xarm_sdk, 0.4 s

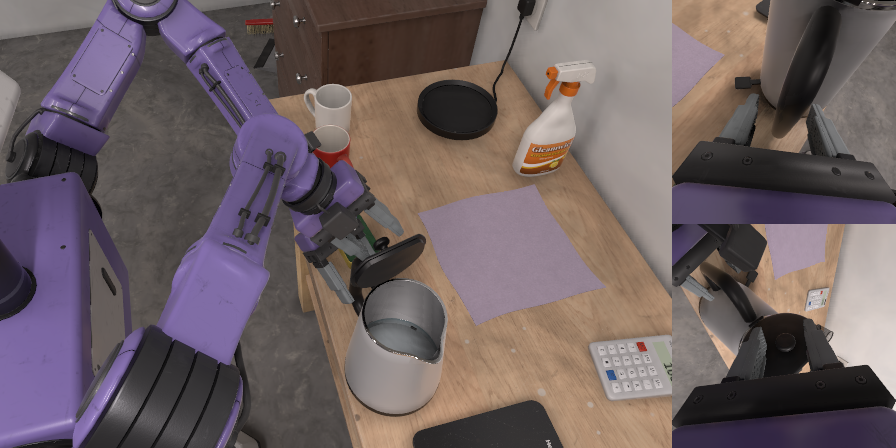R 489 25 278, 63 -17 -76, 78 13 61, 48. L 485 58 107, 37 -70 -62, -88 -47 0, 60. Camera 308 -397 921, 17 57 -80, 97 -26 2
right.set_servo_cartesian([489.4, 25.0, 277.6, 141.2, 12.4, 89.8])
right.set_gripper_position(431)
left.set_servo_cartesian([485.0, 57.6, 106.9, -179.8, -52.0, -62.4])
left.set_gripper_position(543)

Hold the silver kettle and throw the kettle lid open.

right.set_servo_cartesian([463.6, 24.3, 306.1, 144.7, 9.3, 92.2])
right.set_gripper_position(585)
left.set_servo_cartesian([480.4, 65.7, 114.3, -179.8, -51.9, -62.6])
left.set_gripper_position(587)
